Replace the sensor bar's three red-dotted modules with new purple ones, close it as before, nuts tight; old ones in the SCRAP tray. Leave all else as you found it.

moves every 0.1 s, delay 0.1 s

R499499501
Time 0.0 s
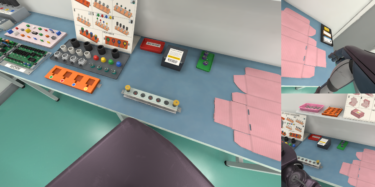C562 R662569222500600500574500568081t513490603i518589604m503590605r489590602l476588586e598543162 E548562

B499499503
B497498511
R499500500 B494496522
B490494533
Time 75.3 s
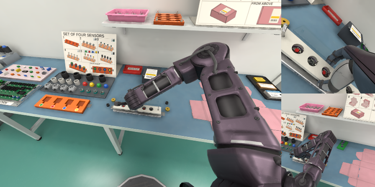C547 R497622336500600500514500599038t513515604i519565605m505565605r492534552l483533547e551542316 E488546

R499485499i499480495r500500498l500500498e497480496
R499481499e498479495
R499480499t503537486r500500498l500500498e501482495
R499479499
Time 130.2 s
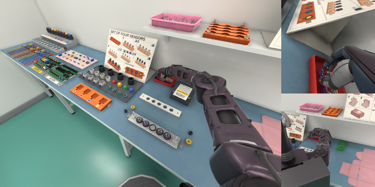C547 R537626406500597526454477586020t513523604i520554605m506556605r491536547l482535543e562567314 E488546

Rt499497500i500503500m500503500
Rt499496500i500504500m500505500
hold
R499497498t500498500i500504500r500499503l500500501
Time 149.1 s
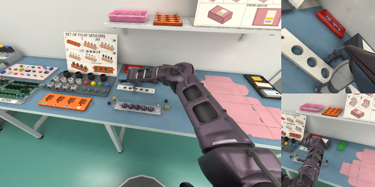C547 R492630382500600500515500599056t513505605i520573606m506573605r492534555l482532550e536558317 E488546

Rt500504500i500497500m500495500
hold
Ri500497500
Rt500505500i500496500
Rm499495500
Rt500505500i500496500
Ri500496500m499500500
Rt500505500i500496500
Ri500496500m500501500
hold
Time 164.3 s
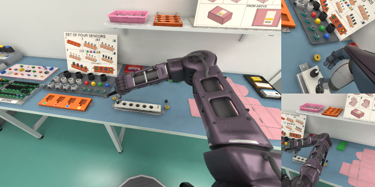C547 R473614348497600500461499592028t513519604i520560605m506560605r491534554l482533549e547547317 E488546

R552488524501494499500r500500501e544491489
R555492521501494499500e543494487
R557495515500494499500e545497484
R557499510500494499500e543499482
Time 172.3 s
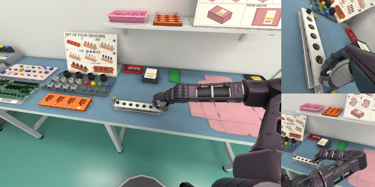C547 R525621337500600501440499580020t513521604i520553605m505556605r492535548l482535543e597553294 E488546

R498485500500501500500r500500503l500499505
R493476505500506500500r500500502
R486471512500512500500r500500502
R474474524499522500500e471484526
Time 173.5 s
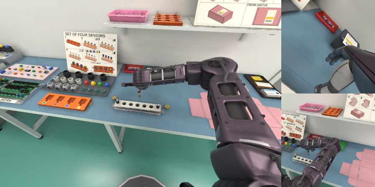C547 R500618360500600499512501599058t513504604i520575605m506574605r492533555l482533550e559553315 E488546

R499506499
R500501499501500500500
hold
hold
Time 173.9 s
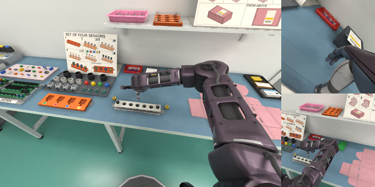C547 R500623361500600500514500599058t513504604i520575605m506574605r492533555l482533550e557555316 E488546

hold
hold
R499509499
R499518500500499500500
R499522500
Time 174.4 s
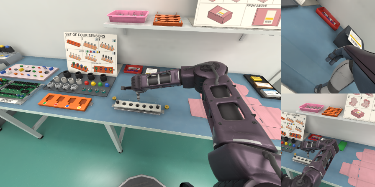C547 R500625361500600500514500599058t513504604i520575605m506574605r492533555l482533550e557556316 E488546

R500517499
R499510498
hold
hold
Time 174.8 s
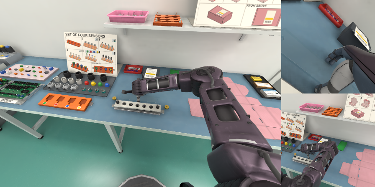C547 R499630361500600500513500599058t513504604i520575605m505575605r492533555l482533550e556560316 E488546

Rt500505500i500495500m500495500
hold
Ri500495500
Rt500505500i500495500
Rt500505500i500495500m500495500
Rt500506500i500495500
Rt500501500i499495500m500500501
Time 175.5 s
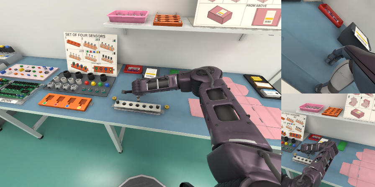C547 R499630361500600500513500599052t512506604i520569605m505572605r492533555l482533550e556560316 E488546

hold
Ri500495500
Rt500506500i500498500m500497500
Rt501517498i499492499m500492499r500501498l501500498
Rt502528495i499487498m500487498r500500497
R500502499t502529494i499485497m500487497
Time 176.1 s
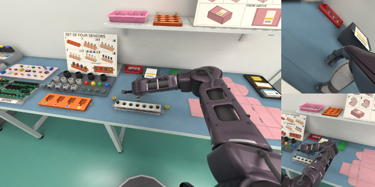C547 R499630361500600500513500599045t512511604i520568605m505568605r492534554l482533549e556560316 E488546

R500496499t502528493i499482497m500487497r500500498l500500498
R500487498t502528493i498481497m499486497r500500498l500500498
R499471496i498482497r500500498
R498459492t503529493r500500498l500500498
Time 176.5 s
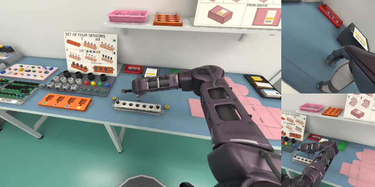C547 R500627361500600500513500599042t512512604i520566605m505567605r492534552l482533547e556559316 E488546

R496453480e501452497
R494455467r500500498l500501498e496438494
R493468458e491447493
R493486456500501499500e489465494
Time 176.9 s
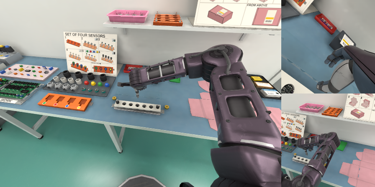C547 R498610352499600500513500599042t512511604i520566605m505566605r492533549l482534545e557543314 E488546

R495503469r499501499l500501499e489484498
R497511484e492498501
R499510494e496503502
hold
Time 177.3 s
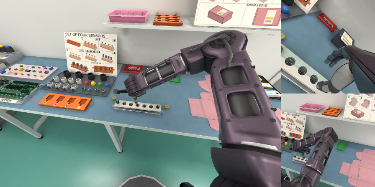C547 R497611342500600500514500599042t512511604i520566605m505566605r491534548l482535543e554534313 E488546

Rt504530492r500501499l500500499
hold
hold
R498501499501501500500
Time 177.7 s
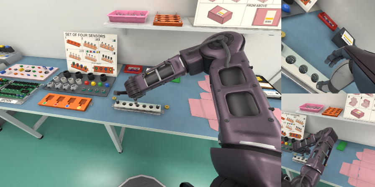C547 R497612341500600500514500599042t513511604i520566605m505566605r491535547l482535543e553535314 E488546

R498503499
R498504499501501500500
R499504499
R499504499
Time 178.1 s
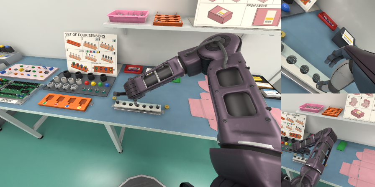C547 R496613341500600501515499599042t513511604i520566605m505566605r491535547l482535543e552536314 E488546

R500504499
hold
hold
R499497499
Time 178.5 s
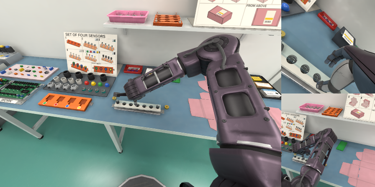C547 R496614342500600502515498599042t513511604i520566605m505566605r491535547l482535543e552537315 E488546

R499491498t502530493m500488497r500501499
R499490499
hold
R499499499
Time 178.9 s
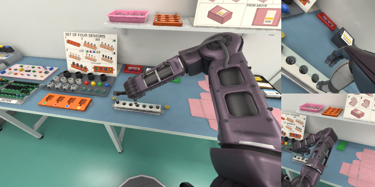C547 R496612341500600501515499599042t512511605i520566605m505566605r492536547l482535542e553535314 E488546

hold
hold
hold
R499499499500500499500
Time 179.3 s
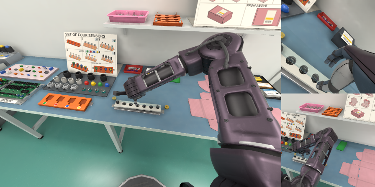C547 R497612341500600501515499599042t512511605i520566605m505566605r492536547l482535542e553535314 E488546

hold
hold
R501500499501500502500
R501502499501500504500
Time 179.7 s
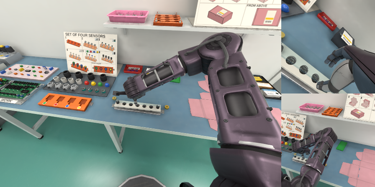C547 R497612341500600501515499599042t512511605i520566605m505566605r492536547l482535542e552535314 E488546

R501504498
R500504499
R499504499
R499504499
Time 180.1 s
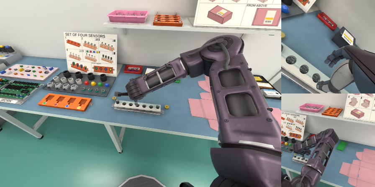C547 R497613341497600502515499599042t512511605i520566605m505566605r492536547l482535542e554537314 E488546

hold
hold
hold
hold
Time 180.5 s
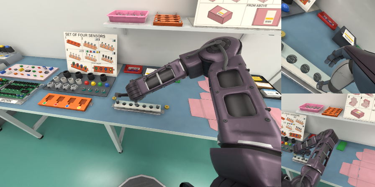C547 R497615341497600502515499599042t512511605i520566605m505566605r492536547l482535542e554538314 E488546

R498498499
hold
R499499498
R500501498
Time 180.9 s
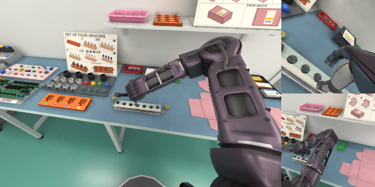C547 R497614341497600502515499599042t512511605i520566605m505566605r492536547l482535542e554538314 E488546

R500502499
R499502499
hold
hold
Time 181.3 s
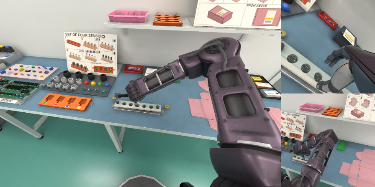C547 R497615341497600502515499599042t512511605i520566605m505566605r492536547l482535542e554538314 E488546

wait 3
R499502500500500498500
R499505500500500497500
R498507499500500497500
R499506499e493501501
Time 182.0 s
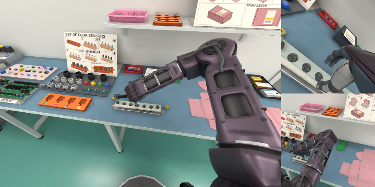C547 R497617341500600502515498599042t512511605i520566605m505566605r492536547l482535542e552539315 E488546

R499503499
Rt504530492
hold
hold
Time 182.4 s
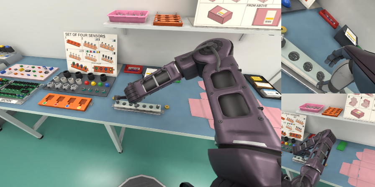C547 R496618341500600502515498599042t512511605i520566605m505567605r492536547l482535542e551539315 E488546

hold
R499500499t502516498i499491499m500494499
R499501499t500499500i500499500m500499500
Rt500498500i500502500m500502500
Rt500496500i500504500m500504500
Rt500493500i500508500m500508500r500500501l500500501
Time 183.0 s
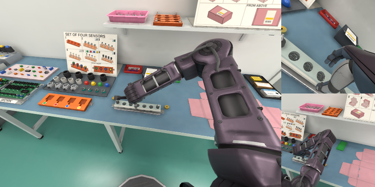C547 R496618341500600502515498599047t512509605i520568606m505568605r492536547l482535542e551539315 E488546

Rt501495500i500506500m500506500r500498505l501498504
Rt501498500i500502500m500502500r500499504l500499503
R500498499t501501500r500498504l501499505
R500491499t500502500r500499504
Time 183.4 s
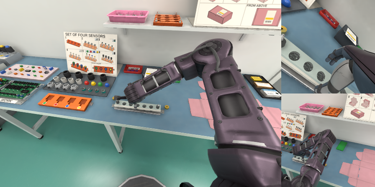C547 R496619341500600502515498599057t513504605i520574606m505574605r492534551l482534546e551539315 E488546

R497483500l501499503
R487475505500495500500r500501503
R474471511500490499500r500500502l500500501
R459477518499483499500r500500501l500500501
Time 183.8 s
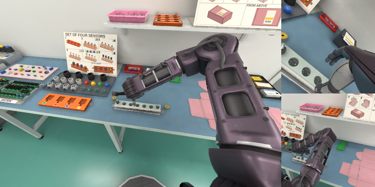C547 R493611343500600502511498599055t513505605i520573606m505573605r492534555l482533549e551536314 E488546

R448486524499479500500e470499502
R444500527499477501500e465510504
R445510526500477501500e466525506
R451524523500479501500e470537506
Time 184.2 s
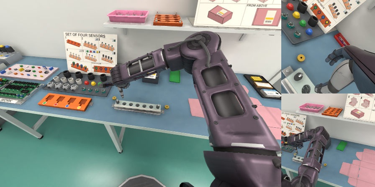C547 R474607352501600500483500599055t513505605i520573606m505573605r492534555l482533550e540535315 E488546

R460533518500483501500e470539504
R474535511500489501500e478532501
R487529505501495500500e487525500
R496518501501498500500e496515500
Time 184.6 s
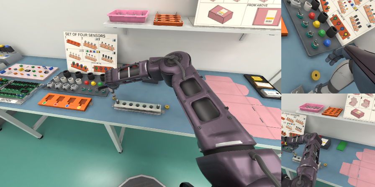C547 R460619359500600499463501593055t512505605i520573606m505573605r492534555l482533550e529548316 E488546

hold
hold
hold
hold
R500503499500506500500t500509500i500491500m500495500
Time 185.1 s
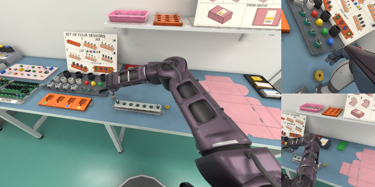C547 R459622359500600500462500593055t512505605i520573606m505573605r492534555l482533550e528552316 E488546

R500507499500511500500
R500511499500513500500t500503500i500496500m500495500
R500512500501511500500t500503500i500498500m500495500
R500513499501507500500t500504499i500496499m500497499
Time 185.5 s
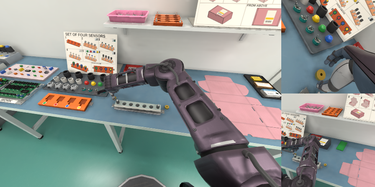C547 R459625359500600500473500596042t512513605i520565606m505568605r492534555l482533550e525554316 E488546

R500513499t502521496i499488498m500491498r500500498l500500498
R500509499t501508499i499496499m500496499r500501500l500500499
Rt500496501i500504501m500500501r500500501l500500501
Rt499489501r500500501l500500501
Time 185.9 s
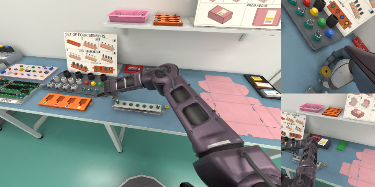C547 R460630359500600500479500598023t513524603i519558604m505561604r492534554l482533549e523558315 E488546

hold
Ri500502500
Rt500499500
hold
